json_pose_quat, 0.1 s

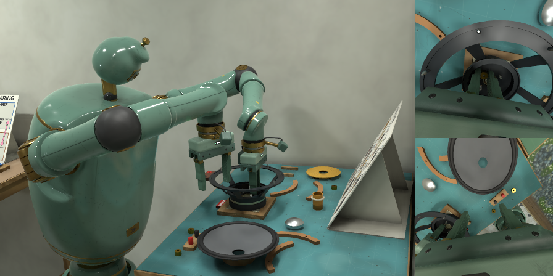R 453 -7 166, 0 0 -100, -39 -92 0, 68. L 452 231 57, -1 0 -100, 10 -99 0, 16. Base. Camera 1062 -1049 616, -49 83 -27, 87 49 -7
{"right": {"position": [0.453, -0.007, 0.166], "rotation": [0.001, -0.980, 0.200, -0.001], "gripper": 0.068}, "left": {"position": [0.452, 0.231, 0.057], "rotation": [0.001, 0.999, 0.053, -0.004], "gripper": 0.016}, "base": [0.000, 0.000, 0.000]}

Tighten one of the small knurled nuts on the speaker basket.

{"right": {"position": [0.453, -0.007, 0.165]}, "left": {"position": [0.452, 0.229, 0.057], "rotation": [0.002, 0.981, -0.195, 0.000], "gripper": 0.000}}
